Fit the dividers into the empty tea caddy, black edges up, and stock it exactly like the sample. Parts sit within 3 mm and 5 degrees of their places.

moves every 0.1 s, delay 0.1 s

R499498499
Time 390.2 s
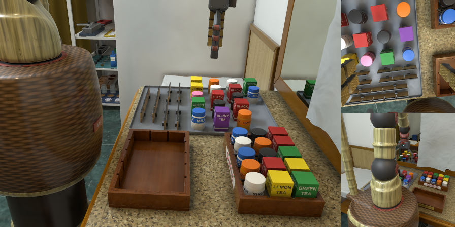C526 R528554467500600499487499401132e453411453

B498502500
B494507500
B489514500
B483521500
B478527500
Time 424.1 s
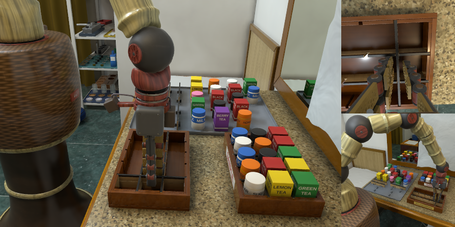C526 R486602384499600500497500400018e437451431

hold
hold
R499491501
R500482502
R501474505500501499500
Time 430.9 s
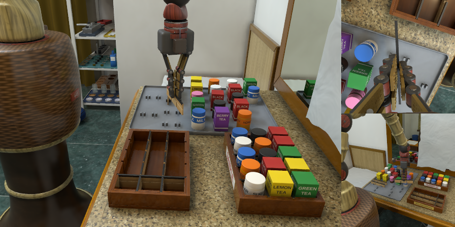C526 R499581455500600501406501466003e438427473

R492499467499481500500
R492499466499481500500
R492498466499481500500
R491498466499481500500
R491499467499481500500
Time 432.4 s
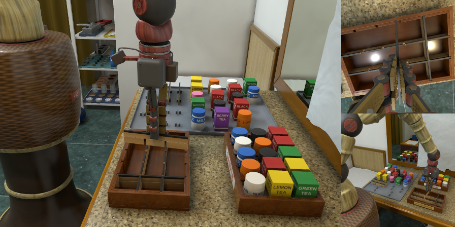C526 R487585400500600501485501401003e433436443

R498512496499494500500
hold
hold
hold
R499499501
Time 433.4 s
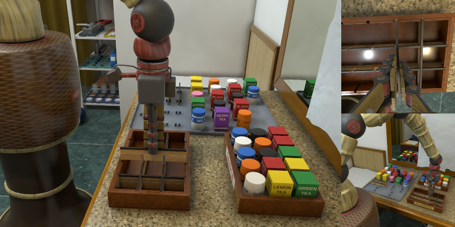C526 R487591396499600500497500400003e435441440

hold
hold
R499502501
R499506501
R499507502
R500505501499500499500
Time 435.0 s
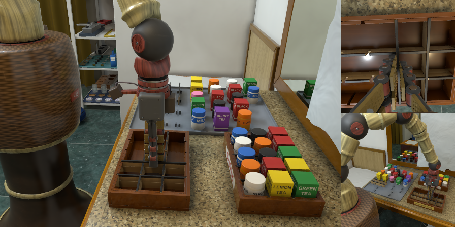C526 R487601397500600500497500400003e438447438

hold
R499500501500500500512
hold
hold
hold
hold
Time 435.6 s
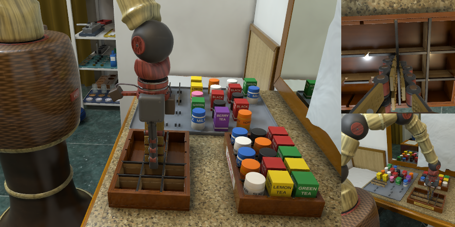C526 R487602397500600500497500400006e438447437

hold
hold
hold
hold
hold
R500490501
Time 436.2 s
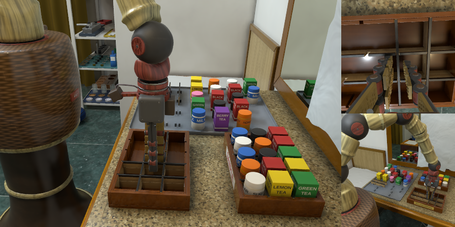C526 R487602397500600500497500400018e438448437

R500480502
R500471508500502500500
R499469517500505500500
R501474532500511500500
R502484546501516500500
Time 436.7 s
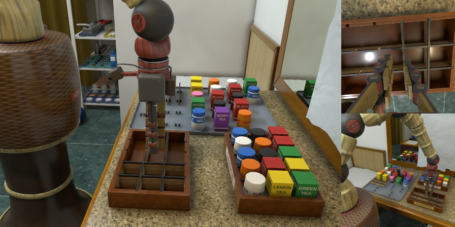C526 R487590401500600499491499400018e435440442

R503492553501518500500
R503497554500519500500
R502499555501519501500
R502499554501519500500
R502499554501519500500
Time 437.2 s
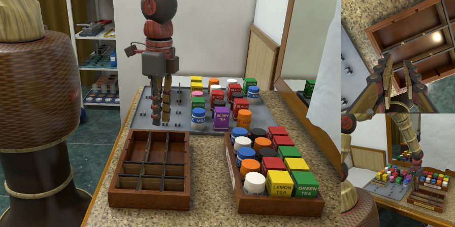C526 R489588430500600499458499409018e435432457

R503498555501519500500
R504498555501519500500
R503499555501519500500
R502499554501519499500
R502498554501519499500
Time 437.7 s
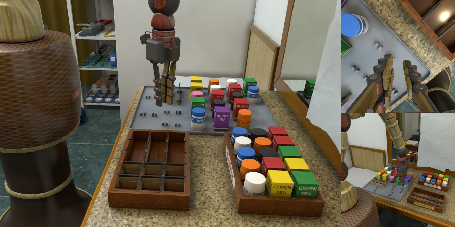C526 R490588459500600499429499430018e437429473

R503498554501519500500
R504499553501519500500
R504499553502519500500
R503499554502519499500
R503498554501519499500
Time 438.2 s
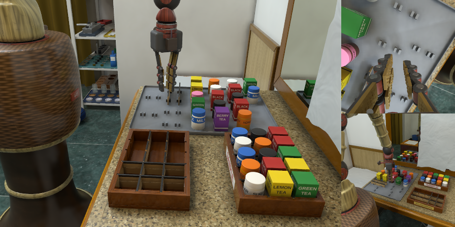C526 R492588489500600499408499460018e438427489

R503498553501519500500
R504499553501519500500
R504500551502518500500
R503503545502516500500
R502506535501513499500
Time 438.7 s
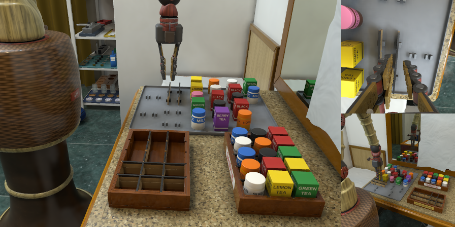C526 R494588518500600499400500493018e439429506

R501509522501508499500
R500508510
R500504502
R500500499501500500500
hold
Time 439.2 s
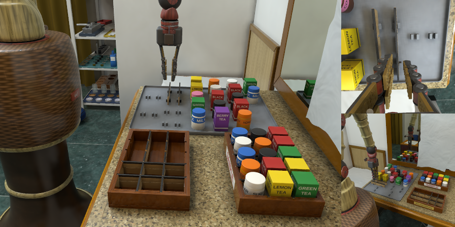C526 R494592526500600500400500503018e441432512

hold
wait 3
R499498498
hold
hold
hold
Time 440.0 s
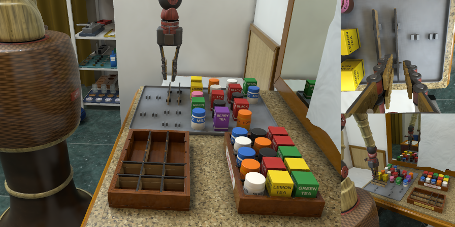C526 R494592526500600500400500503018e441432512

R499504495
R499510490
R499518487
R500521487500500500482
R499517491
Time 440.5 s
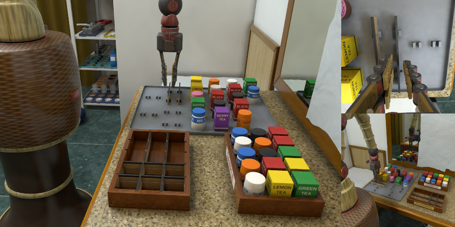C526 R494598522500600500400500503018e444435510

R499510497
R498504500
hold
R499498499
hold
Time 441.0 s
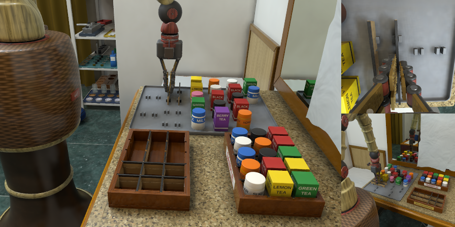C526 R494603520500600500400500503004e447439510

hold
hold
hold
hold
R499490499
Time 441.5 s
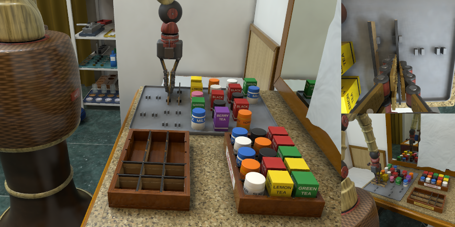C526 R494603520500600500400500503003e447439510

R499481498
R498469497
R498462493500499500500
R498461483500493500500
R497466471500486500500
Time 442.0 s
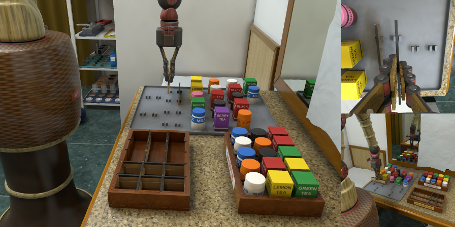C526 R494589518501600500400501501003e441431508

R496478459500482500500
R496490452499481501500
R496497450499481501500
R496498451499481500500
R495499451499480500500
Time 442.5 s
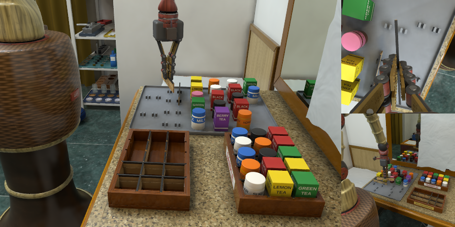C526 R493582495500600501405500468003e435424495

R494499450499480500500
R495499450499481500500
R495499450499481500500
R495499450499481500500
R496499450499481500500
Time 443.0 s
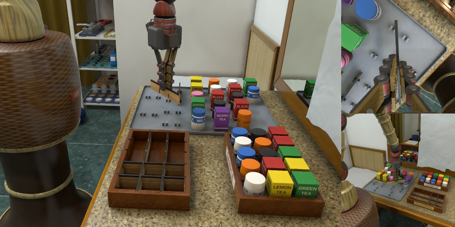C526 R491581468500600501423501436003e434424481

R496499450498480500500
R496499450498480500500
R496499450499481500500
R496499450499481500500
R496499450499480499500
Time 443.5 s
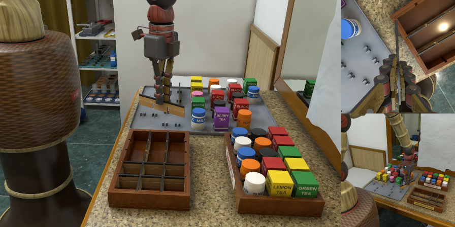C526 R489581439500600501454500411003e433427464

R496499451499480500500
R496501451499481500500
R496505453499481500500
R497512461498483500500
R498519471498485500500
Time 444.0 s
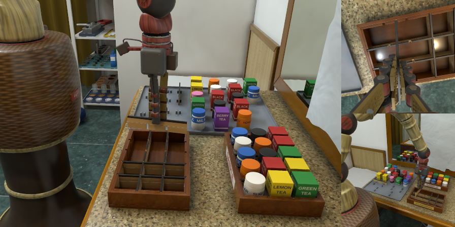C526 R488583415500600501485501401003e432431453

R498518485499491500500
R499513496499496499500
R499506501
hold
hold
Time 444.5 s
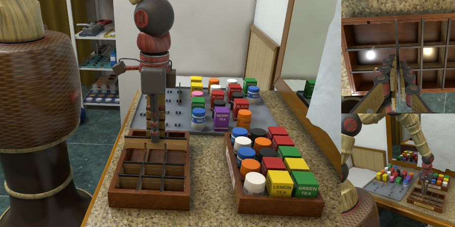C526 R487591409500600500497500400003e435437447

hold
hold
R500498502
hold
hold
hold
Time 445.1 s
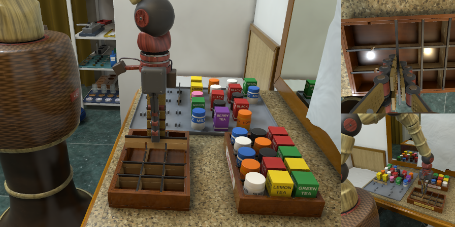C526 R487591409500600500497500400003e435437447

R499502501
R500506501501500501500
R500507501
R500505500
R499502501499500499500
hold
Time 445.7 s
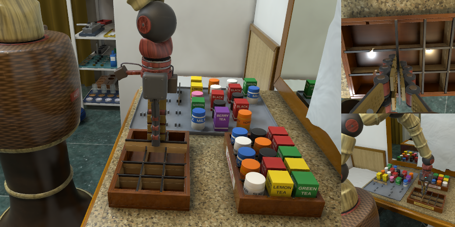C526 R488594409499600501497501400003e437440446

hold
hold
R499504501
R499509500
R499512501
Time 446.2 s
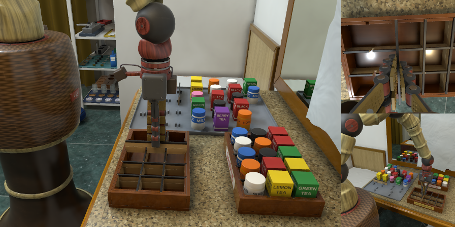C526 R487595409500600500497500400003e437440446

R500511501
R499509501
R499506501
hold
R499499501
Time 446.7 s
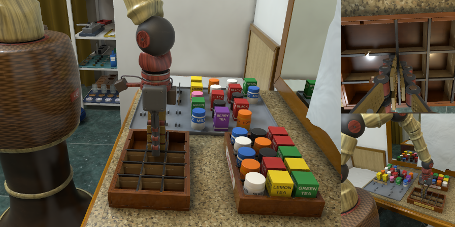C526 R487601409500600500497500400003e439445444

hold
hold
R499499501500500500512
hold
hold
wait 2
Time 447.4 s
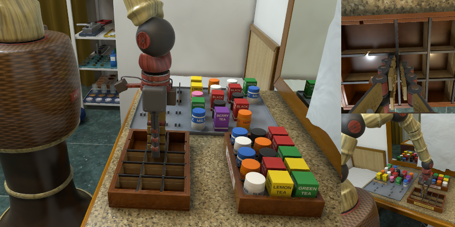C526 R487602409499600500497500400010e439445444

hold
hold
hold
R500490501
R500481502
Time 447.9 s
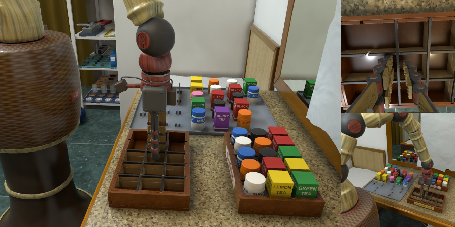C526 R487602409499600500497500400018e439445444

R500472508500502500500
R500469517500505500500
R504474529500511500500
R506484541500516500500
R507493548501518500500
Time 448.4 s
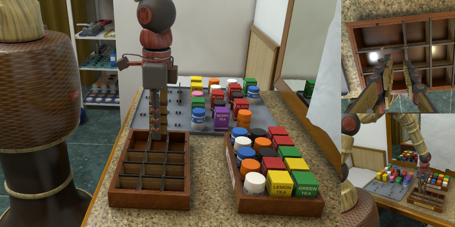C526 R488589416500600500488500401018e435435451

R507497549501519500500
R506499549501519500500
R506498549501519500500
R506498549501519500500
R506499548500519500500
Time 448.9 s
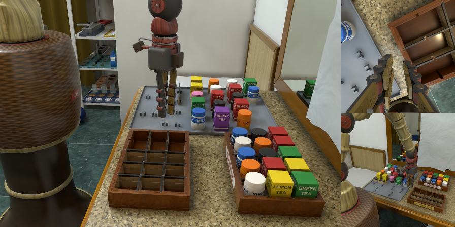C526 R492588442500600500454500411018e437431465

R507499548501518500500
R507498548501518500500
R506499548501519500500
R505499548501519499500
R506499548501519499500
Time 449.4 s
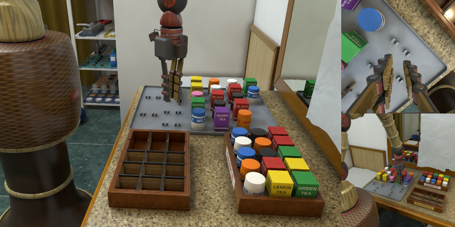C526 R496588471500600499424499435018e440430483

R507498548501519500500
R507498547501519500500
R507498547501519499500
R506499547501519499500
R506499547501519500500
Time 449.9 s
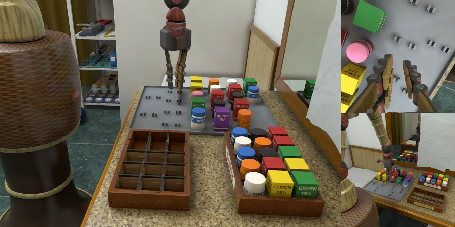C526 R500588497500600499406500465018e442430497

R506499547502518500500
R507500546502518500500
R506503540501517500500
R505506533501514500500
R503508520501508499500
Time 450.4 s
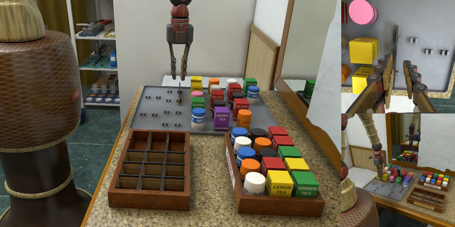C526 R503589520500600499400500495018e444433508

R501508509501504499500
R499504502
hold
hold
hold
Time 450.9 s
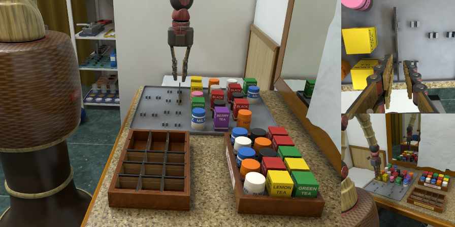C526 R504592526500600500400500503018e446436512

hold
R499498498
hold
hold
hold
R499504495
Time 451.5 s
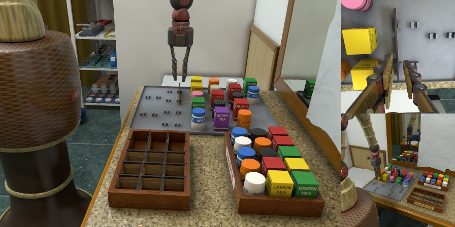C526 R504592526500600500400500503018e446436511

R499510490
R499517486
R499520486500500500482
R499517491
R499510496
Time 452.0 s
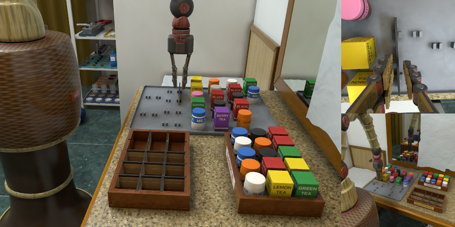C526 R504601520500600500400500503018e451442509

R499503499
hold
hold
hold
R499491499
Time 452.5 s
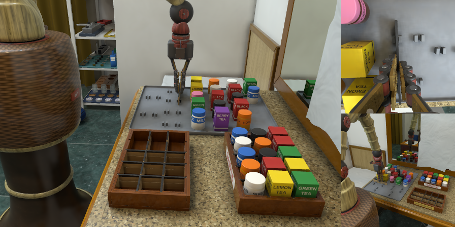C526 R504603520500600500400500503003e451442509

R499481499
R498470498
R497463494500499500500
R496462485500493500500
R495466475500486501500
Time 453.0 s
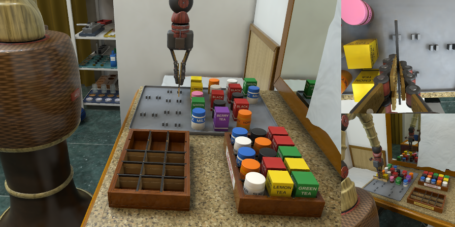C526 R504592519501600500400501503003e445434508

R493477465500482501500
R492488459500481501500
R491496456499481500500
R492498456499481500500
R491499456499481500500
